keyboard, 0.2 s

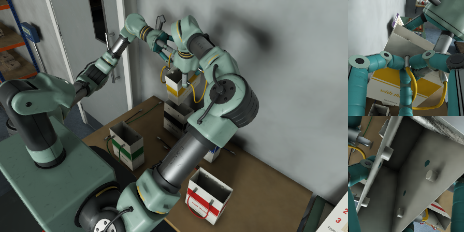R 78 460 727, 11 88 46, 76 22 -61, 67, tips 0 -49 146, 34 20 146, -29 22 145. L 47 406 778, 79 22 -58, -39 -56 -74, 6, tips 0 14 132, 9 -6 133, -7 -5 132. Base. Camera 1801, 4 68 73, 100 -6 0

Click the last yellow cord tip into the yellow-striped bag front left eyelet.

R> d1 l1 x15 L> d2 f1 s2 x6
